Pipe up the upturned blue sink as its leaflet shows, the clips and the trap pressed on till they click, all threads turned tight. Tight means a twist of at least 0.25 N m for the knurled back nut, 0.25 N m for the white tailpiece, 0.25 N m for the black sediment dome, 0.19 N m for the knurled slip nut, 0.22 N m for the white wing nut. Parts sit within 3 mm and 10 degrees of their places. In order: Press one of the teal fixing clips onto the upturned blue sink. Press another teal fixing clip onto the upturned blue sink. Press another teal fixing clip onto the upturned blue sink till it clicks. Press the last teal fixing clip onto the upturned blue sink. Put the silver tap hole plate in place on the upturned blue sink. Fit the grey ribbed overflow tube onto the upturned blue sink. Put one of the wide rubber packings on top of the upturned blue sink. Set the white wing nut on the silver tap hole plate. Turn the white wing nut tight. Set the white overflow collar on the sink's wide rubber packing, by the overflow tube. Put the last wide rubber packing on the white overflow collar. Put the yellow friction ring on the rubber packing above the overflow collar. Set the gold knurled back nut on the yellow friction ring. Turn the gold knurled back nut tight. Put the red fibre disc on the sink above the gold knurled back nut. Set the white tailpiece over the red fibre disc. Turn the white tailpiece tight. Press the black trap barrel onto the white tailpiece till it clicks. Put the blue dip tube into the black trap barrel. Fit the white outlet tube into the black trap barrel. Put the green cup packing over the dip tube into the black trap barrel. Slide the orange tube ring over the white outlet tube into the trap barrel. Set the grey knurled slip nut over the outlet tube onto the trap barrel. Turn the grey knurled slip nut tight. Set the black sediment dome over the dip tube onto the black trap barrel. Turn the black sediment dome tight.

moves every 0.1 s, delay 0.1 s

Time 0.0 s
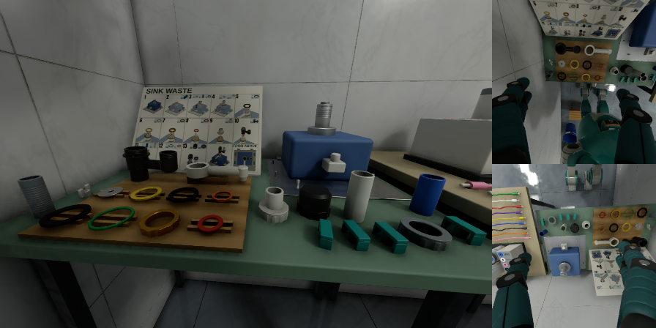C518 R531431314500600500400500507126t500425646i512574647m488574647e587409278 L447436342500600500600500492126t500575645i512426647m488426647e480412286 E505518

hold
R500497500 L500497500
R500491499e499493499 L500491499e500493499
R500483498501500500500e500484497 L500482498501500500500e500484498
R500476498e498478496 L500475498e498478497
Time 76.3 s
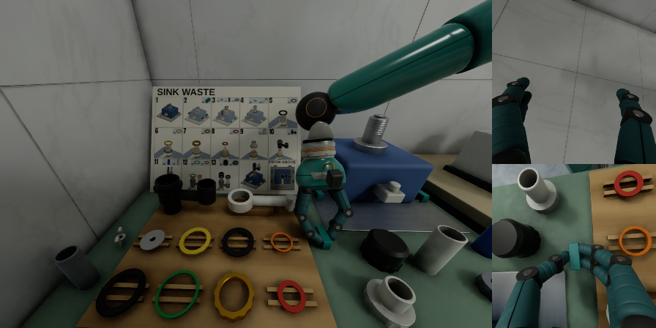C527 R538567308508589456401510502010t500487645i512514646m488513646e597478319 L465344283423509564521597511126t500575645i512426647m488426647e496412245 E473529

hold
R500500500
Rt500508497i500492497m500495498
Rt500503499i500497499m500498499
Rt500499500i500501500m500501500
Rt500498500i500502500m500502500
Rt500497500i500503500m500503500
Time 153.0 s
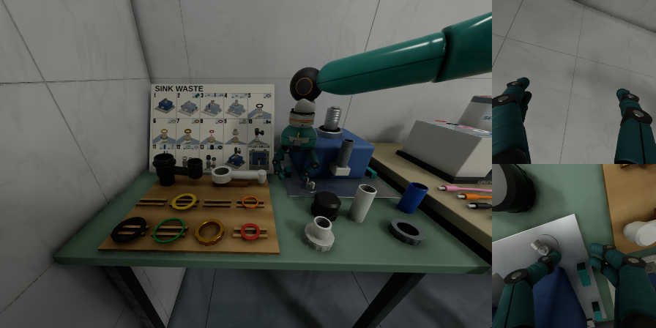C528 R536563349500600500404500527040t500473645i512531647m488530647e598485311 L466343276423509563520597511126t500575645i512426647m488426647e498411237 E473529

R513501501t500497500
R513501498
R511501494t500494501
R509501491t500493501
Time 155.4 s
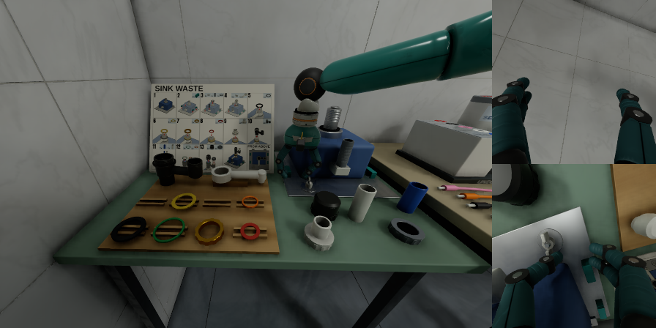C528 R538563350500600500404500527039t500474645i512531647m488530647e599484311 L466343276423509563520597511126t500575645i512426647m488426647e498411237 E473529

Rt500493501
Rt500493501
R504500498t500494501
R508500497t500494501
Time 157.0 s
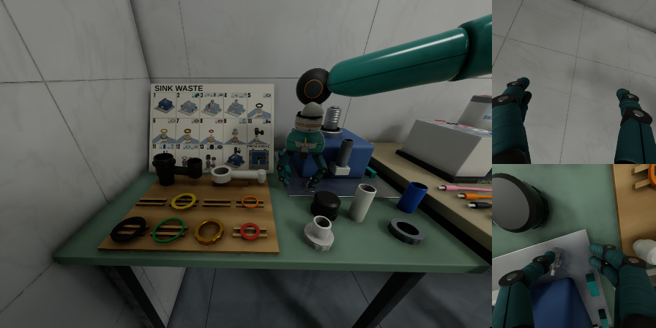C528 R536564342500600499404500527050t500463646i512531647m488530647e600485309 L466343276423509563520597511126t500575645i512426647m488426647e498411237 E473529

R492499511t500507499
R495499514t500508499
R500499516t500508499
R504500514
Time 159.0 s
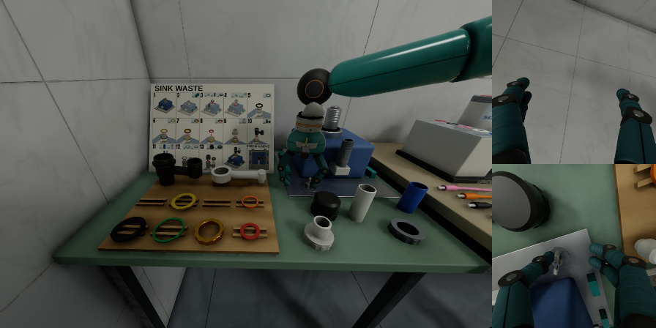C528 R537564342500600500404500527051t500462646i512531647m488530647e601485309 L466343276423509563520597511126t500575645i512426647m488426647e498411237 E473529

R490500510t500507499e489500506
R493500512t500508499
R498499516t500510499
R503499519t500510499
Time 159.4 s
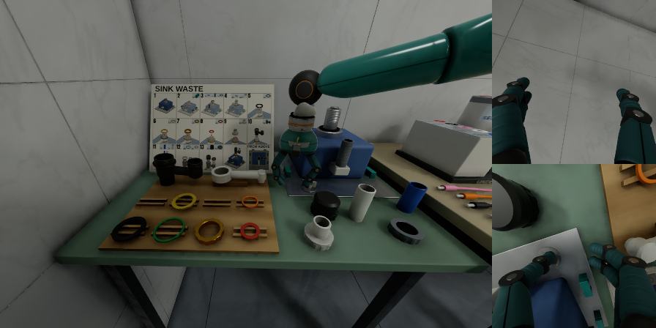C528 R534564346500600499404500528046t500467646i512531647m488530647e597486311 L466343276423509563520597511126t500575645i512426647m488426647e498411238 E473529

R506500513t500505499
R509500509
R512500505t500498500
R513500501t500497501
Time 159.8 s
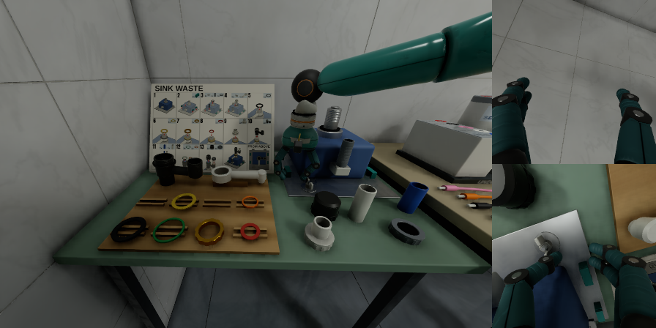C528 R537564350500600500404500527039t500474644i512531647m488530647e598485311 L466343276423509563520597511126t500575645i512426647m488426647e498411237 E473529

R512501497t500495501
R510501493t500494501
R508501493t500493501
Rt500492501
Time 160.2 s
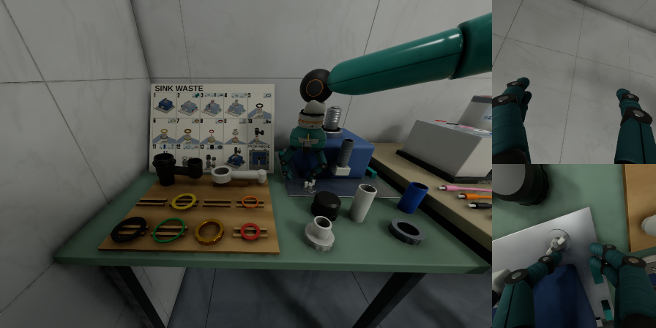C528 R542564348500600500404500527041t500472645i512531647m488530647e602483309 L466343276423509563520597511126t500575645i512426647m488426647e498411237 E473529

Rt500493501
Rt500494501
Rt500495501
hold
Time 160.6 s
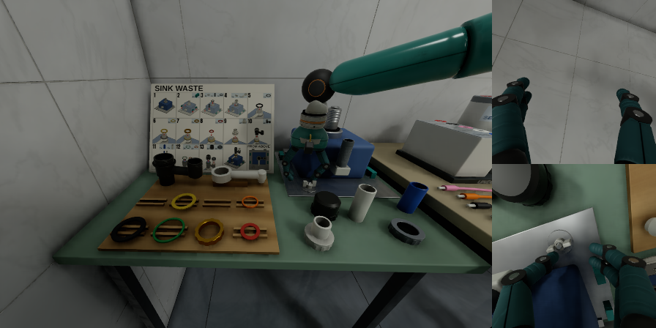C528 R542564348500600500404500527046t500468646i512531647m488530647e602483309 L466343276423509563520597511126t500575645i512426647m488426647e498411237 E473529

R501501496
R502501494
R502501494
R501501493t500498500
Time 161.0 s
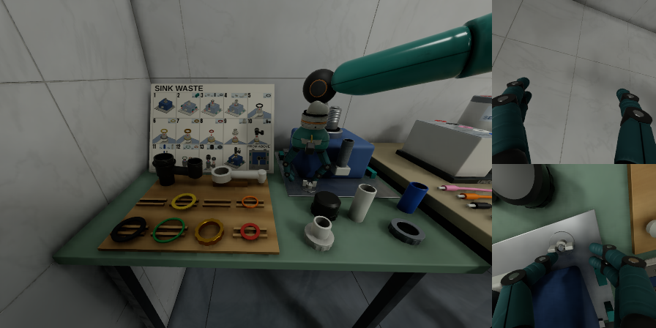C528 R542564347500600500404500527046t500468646i512531647m488530647e603483308 L466343276423509563520597511126t500575645i512426647m488426647e498411237 E473529

R500501491
R499501491
R500500500500500500500
R502500502
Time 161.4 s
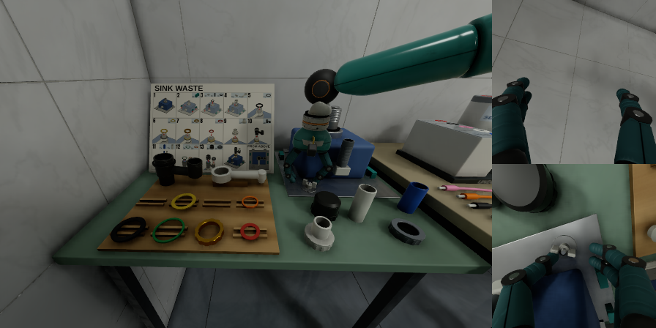C528 R543564346500600500404500527047t500467646i512531647m488530647e604483308 L466343276423509563520597511126t500575645i512426647m488426647e498411237 E473529

Rt500499500
Rt500502500
R499500500
Rt500502500
hold
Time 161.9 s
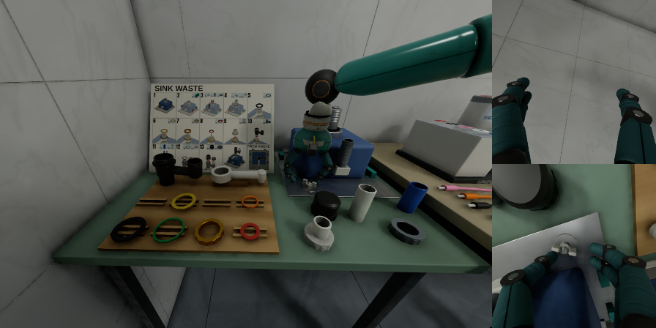C528 R543564346500600501404500527046t500467646i512531647m488530647e604483308 L466343276423509563520597511126t500575645i512426647m488426647e498411237 E473529

R499500496499501500500
R497500492
R494500490
R493501489t500501500
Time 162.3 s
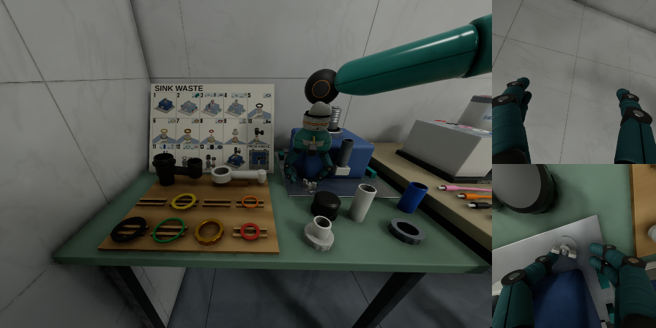C528 R542564344500600500404500528046t500467646i512531647m488530647e604483308 L467343276423509563520597511126t500575645i512426647m488426647e498411237 E473529

R494501490
hold
Rt500503499
R496501493t500504499
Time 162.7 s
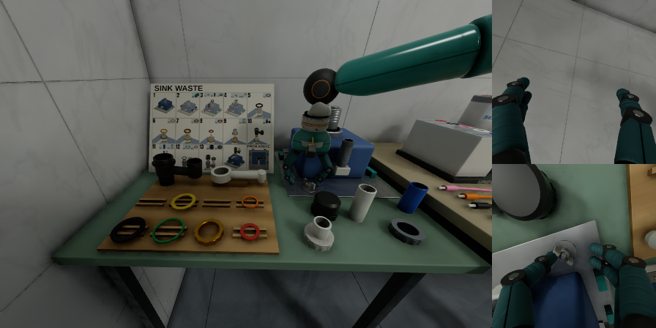C528 R541564343500600501404500527047t500466646i512531647m488530647e604483308 L466343276423509563520597511126t500575645i512426647m488426647e498411237 E473529

hold
hold
R494501491t500505499
R492501490
R491501489t500506499
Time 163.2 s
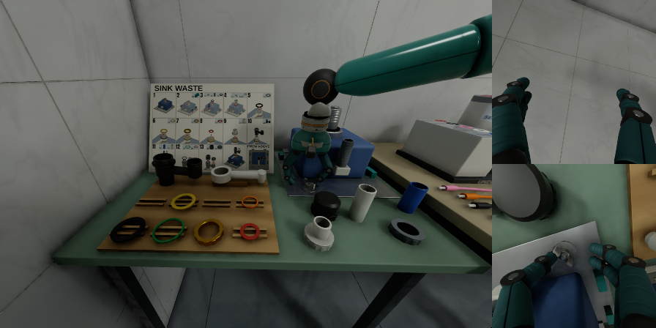C528 R541564343500600501404500527047t500466646i512531647m488530647e604483308 L467343276423509563520597511126t500575645i512426647m488426647e498411237 E473529

R491501488
Rt500507499
Rt500508499
Rt500509499
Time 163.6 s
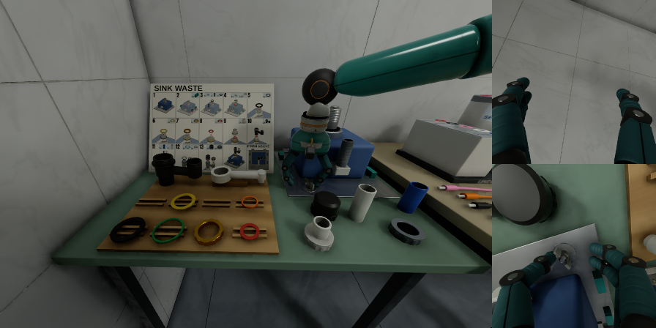C528 R541564342501600501404500526049t500465646i512531647m488530647e604483308 L467343276423509563520597511126t500575645i512426647m488426647e498411237 E473529

Rt500510498
Rt500511498
Rt500512498
R493500493
R500500505t500512498
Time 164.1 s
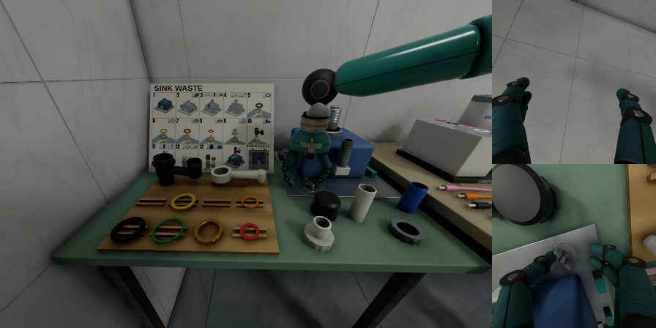C528 R541564342501600501404501526048t500465646i512531647m488530647e604483308 L467343276423509563520597511126t500575645i512426647m488426647e498411237 E473529

R505499516t500513498
R505493516t500511498
R501487508500500500500t500503499i500503500m500503500
R496480500500496500500t500485501i500512500m500512500
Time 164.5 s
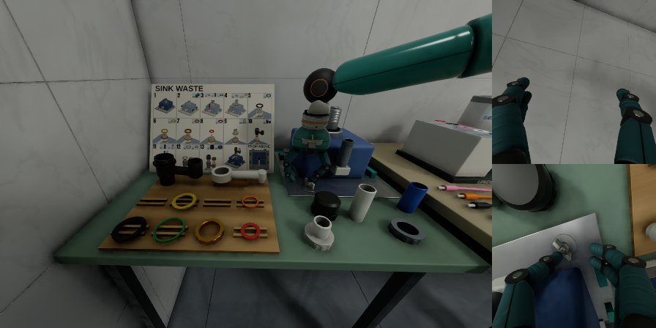C528 R543562347500600500404500527037t500477644i512531647m488530647e603482309 L466343276423509563520597511126t500575645i512426647m488426647e498411237 E473529

R490477495500491500500t500480502i500512500m500512500
R481480492500483500500
R473486489500475500500t500492500
R467492486500470500500
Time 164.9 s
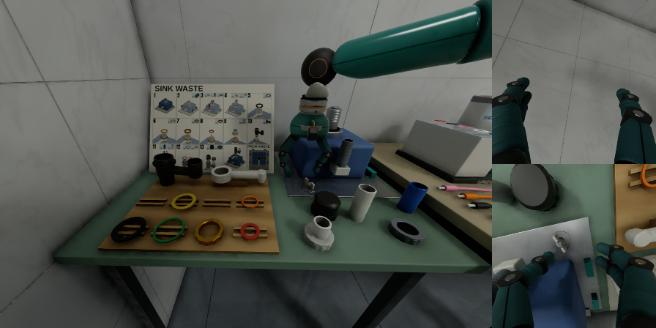C528 R536553344500600500400500508066t500458646i512542647m488542647e601480311 L466343276423509563520597511126t500575645i512426647m488426647e498411237 E473529

R464496485499468500500t500498500
R463498486499467500500t500499500
R463498488500466500500
R463498492500466500500e470503511
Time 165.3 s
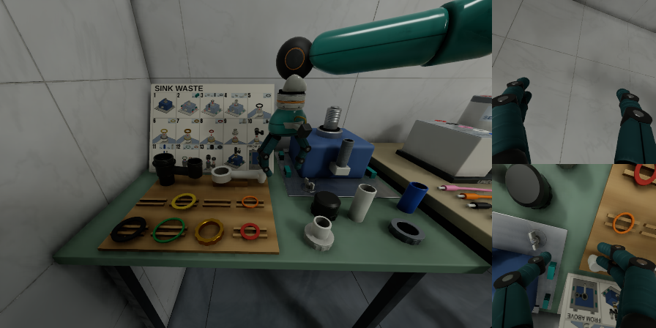C528 R521551338500600500408499460069t500456646i512543647m488542647e590483315 L466343276423509563520597511126t500575645i512426647m488426647e498411237 E473529

R463498499500467500500e467501511
R463498507500467500500
R463498512500467500500
R463498515500466500500
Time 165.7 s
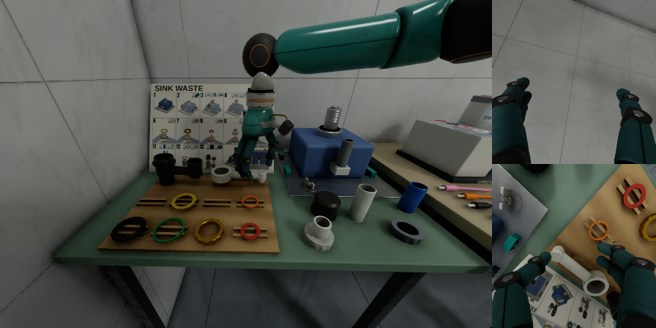C528 R505550338500600500440500420069t500456646i512543647m488542647e575484319 L466343276423509563520597511126t500575645i512426647m488426647e498411237 E473529

R464498515500466500500
R467497514500469500500
R471498513500473500500
R479499510500480501500
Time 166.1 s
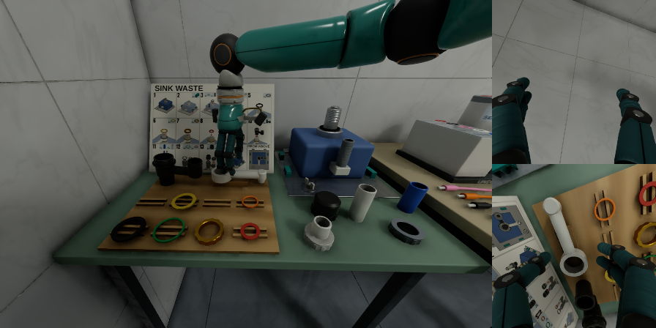C528 R489549345500600500483500401069t500456646i512543647m488542647e558483320 L466343276423509563520597511126t500575645i512426647m488426647e498411237 E473529

R487499506500488501500
R494499503501494500500
hold
R500500500500500500500
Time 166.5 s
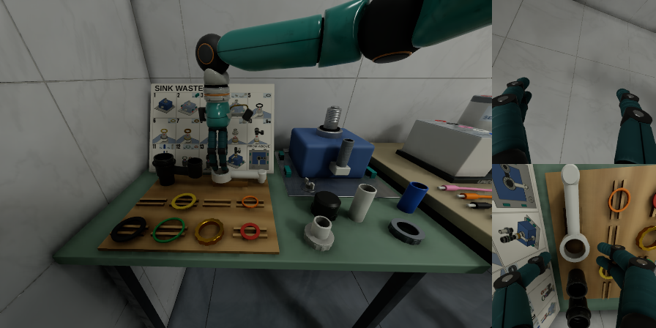C528 R484549347500600500500500400069t500456646i512543647m488542647e554483320 L466343276423509563520597511126t500575645i512426647m488426647e498411237 E473529

hold
hold
R499504500
R498508500
R497515500
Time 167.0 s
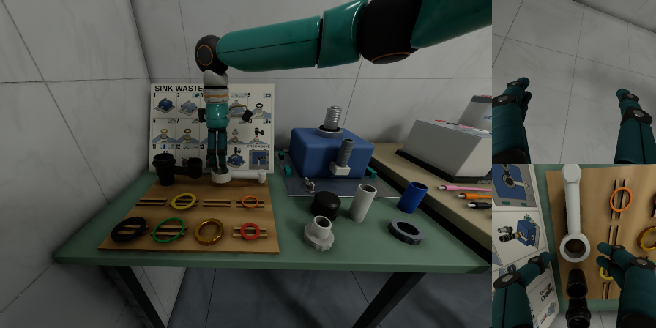C528 R484551347500600500500500400069t500456646i512543647m488542647e553484320 L466343276423509563520597511126t500575645i512426647m488426647e498411237 E473529

R497520500
R498521500
R500518500
R500512499
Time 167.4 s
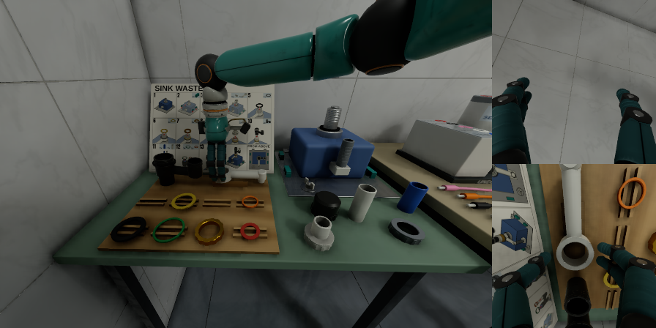C528 R483559347500600500500500400069t500456646i512543647m488542647e551488318 L466343276423509563520597511126t500575645i512426647m488426647e498411237 E473529

R500506500
R500502500
hold
R500500500t500504500i500496500m500496500
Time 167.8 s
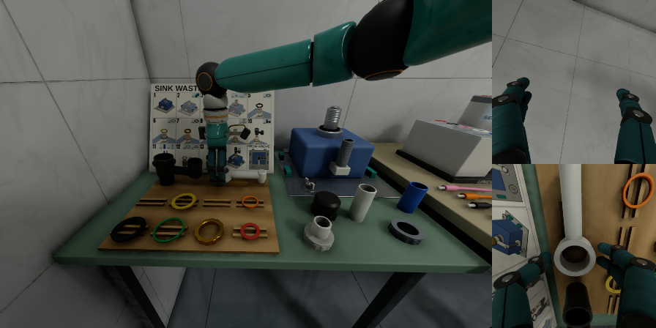C528 R483561347500600500500500400069t500456646i512543647m488542647e551489318 L466343276423509563520597511126t500575645i512426647m488426647e498411237 E473529

Rt500505500i500495500m500495500
Rt500505500i500495500
Rt500505500i500495500m500495500
Rt500505500i500495500m500495500
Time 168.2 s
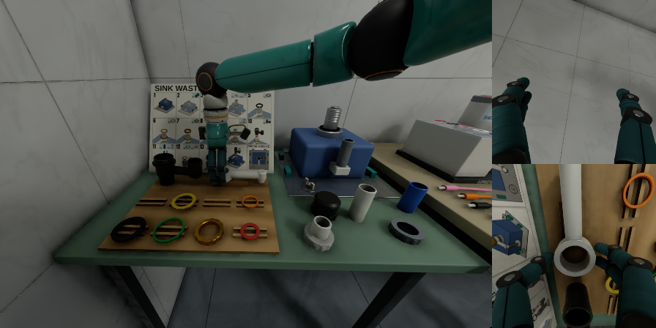C528 R483561347500600500500500400059t500462646i512538647m488537647e551489318 L466343276423509563520597511126t500575645i512426647m488426647e498411237 E473529

Rt500505500i500495500m500495500
Rt500505500i500495500m500495500
Rt500501500i500499500m500499500
Rt500509498i500494499m500493499
Rt500518495i500487497m500487497
Rt500523493i500483496m500482495
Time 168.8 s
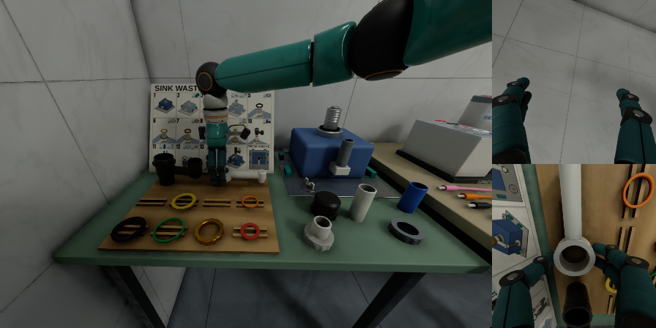C528 R483561347500600500500500400052t500465646i512534647m488534647e551489318 L466343276423509563520597511126t500575645i512426647m488426647e498411237 E473529

Ri500483496m500483496
Rt500523494i500482496m500482496
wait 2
R501497500
R502492501500501500500
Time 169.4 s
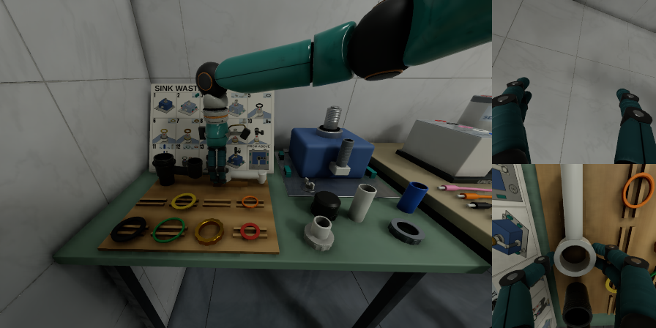C528 R483560347500600500500500400050t500467645i512534646m488533647e551489318 L466343276423509563520597511126t500575645i512426647m488426647e498411237 E473529

R508483503500505500500
R517476505500509500500e519485505
R527469509500515500500
R535465511500520500500
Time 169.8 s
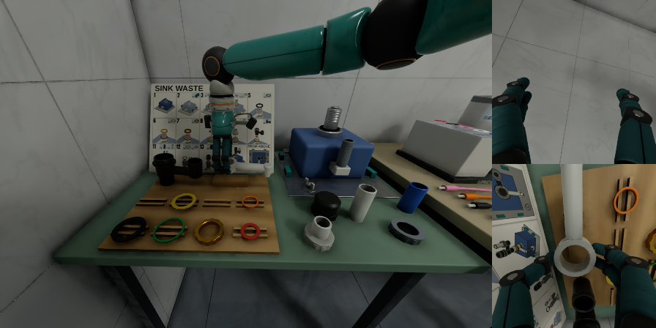C528 R490550349500600500486500401050t500467645i512534646m488533647e559483320 L466343276423509563520597511126t500575645i512426647m488426647e498411237 E473529

R540464513500522501500
R543463514499524500500
R544463514499525500500
R543463514499524500500
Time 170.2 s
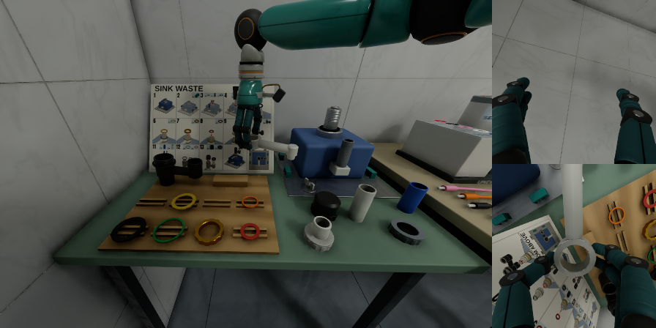C528 R508534355499600500452499412050t500467645i512534646m488533647e575475320 L466343276423509563520597511126t500575645i512426647m488426647e498411237 E473529

R544463514499524500500
R543463514499524500500e528477494
R544464514500525499500e526477493
R544465515500525499500e523479492
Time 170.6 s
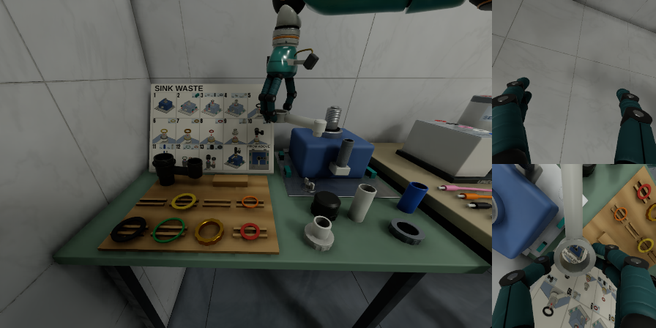C528 R528518362499600499423499436050t500467645i512534646m488533647e588466318 L466343276423509563520597511126t500575645i512426647m488426647e498411237 E473529

R545470515499525500500
R547478515499524500500
R550490516499524500500
R550500517499524500500
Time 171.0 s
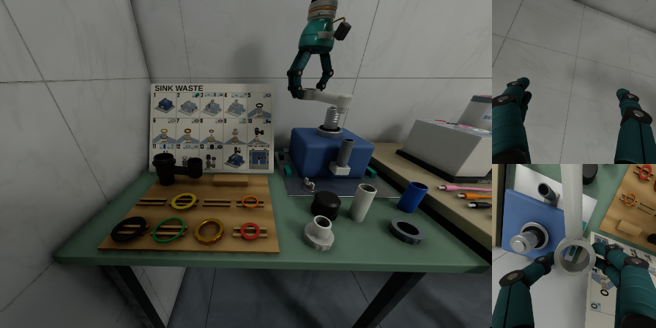C528 R548508369498600499405498468050t500467645i512534646m488533647e598460314 L466343276423509563520597511126t500575645i512426647m488426647e498411237 E473529

R547507516500522499500
R540510513500518499500
R530508510500513500500
R519505506500509500500
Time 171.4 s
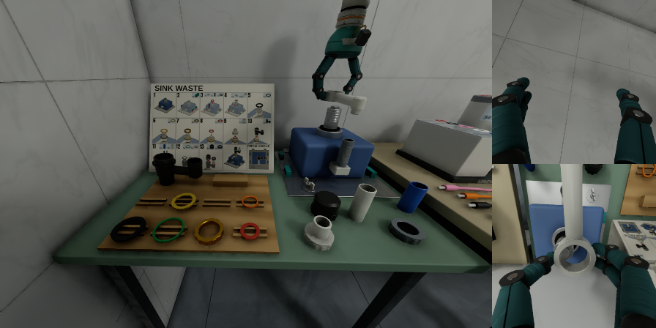C528 R566512375498600498400498496050t500467645i512534646m488533647e603460311 L466343276423509563520597511126t500575645i512426647m488426647e498411237 E473529

R508503503
R502501501
hold
hold
hold
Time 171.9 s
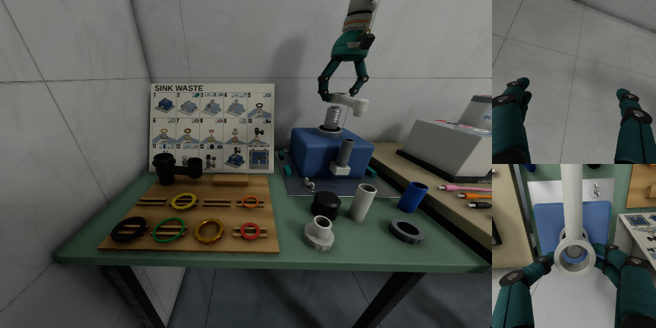C528 R568513376498600498400498499050t500467645i512534646m488533647e603460310 L466343276423509563520597511126t500575645i512426647m488426647e498411237 E473529

R500501501
R500503502499500499500
R500505502498500498500
R500505502498500498500
R500505502498500499500
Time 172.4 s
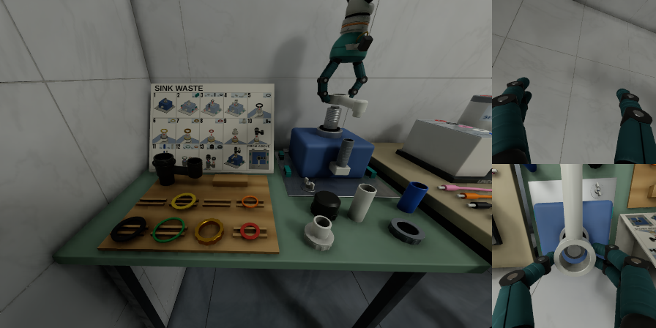C528 R568514377500600497400500499050t500467645i512534646m488533647e601461312 L466343276423509563520597511126t500575645i512426647m488426647e498411237 E473529

R500505502
R500506501
R501505500
R501504500
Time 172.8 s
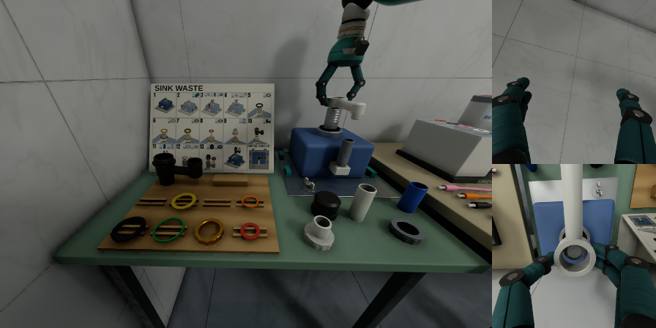C528 R568516377500600495400500499050t500467645i512534646m488533647e600462312 L466343276423509563520597511126t500575645i512426647m488426647e498411237 E473529

R500504500
R500506500
R500506500
R500505500
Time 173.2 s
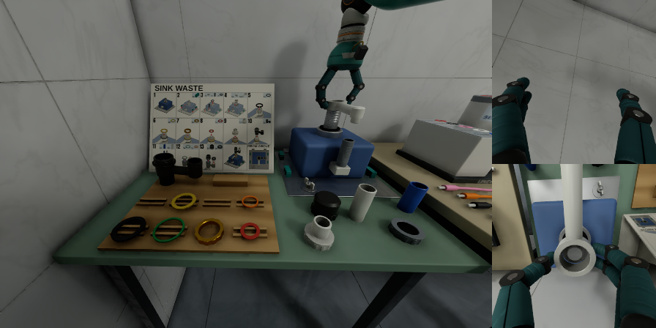C528 R568519377501600495400500499050t500467645i512534646m488533647e600463312 L466343276423509563520597511126t500575645i512426647m488426647e498411237 E473529

R500505500
R500506500
R500506500
R500506500
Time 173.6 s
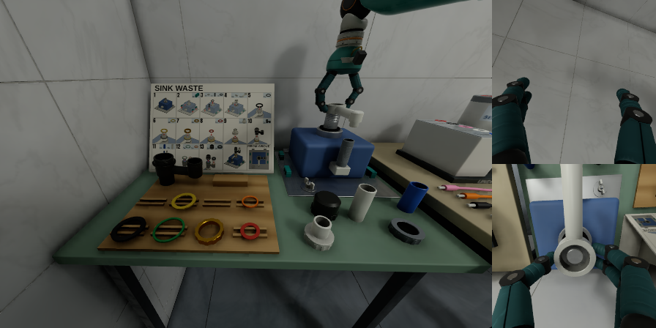C528 R568521377500600495400500499050t500467645i512534646m488533647e600464312 L466343276423509563520597511126t500575645i512426647m488426647e498411237 E473529

R500506500
R500505500
R499505500
R499506500e499499501
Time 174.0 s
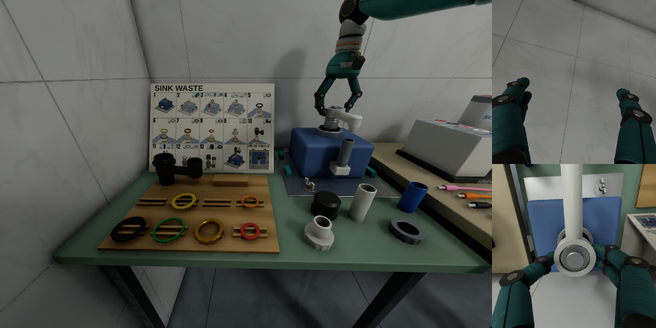C528 R568523377500600495400500499050t500467645i512534646m488533647e600465312 L466343276423509563520597511126t500575645i512426647m488426647e498411237 E473529

R500506500
R500505501
R500505500
R500505500
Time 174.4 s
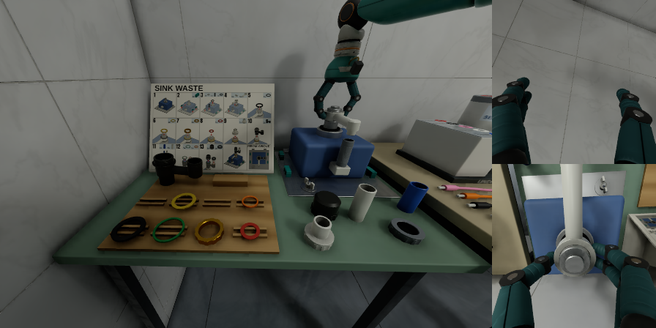C528 R568526377501600495400500499050t500467645i512534646m488533647e600465312 L466343276423509563520597511126t500575645i512426647m488426647e498411237 E473529

R500506500
R500506500
R500506500
R500506500
